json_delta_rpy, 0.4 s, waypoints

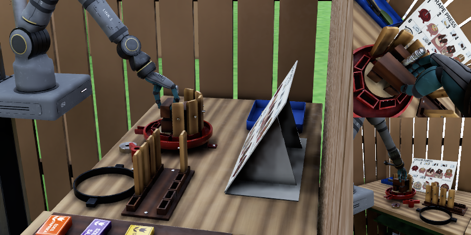R 518 -7 144, 0 2 -100, 100 0 0, 25, tips 13 20 104, 21 58 105, 5 58 105. Base. Camera 984 -1471 670, -27 90 -35, 96 27 -4

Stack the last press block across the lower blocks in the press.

{"arm": {"position": {"x": 0.5, "y": 0.5, "z": -7.2}, "rotation": {"roll": 0.4, "pitch": 0.0, "yaw": -0.2}, "grip": 0.13, "thumb": {"thumb_x": 5.0, "thumb_y": 38.1, "thumb_z": -18.5}, "index": {"index_x": -3.6, "index_y": -21.4, "index_z": -8.0}, "middle": {"middle_x": -0.8, "middle_y": -19.6, "middle_z": -8.8}}, "base": {"forward": 0.0, "left": 0.1, "turn_left": 0.0}}
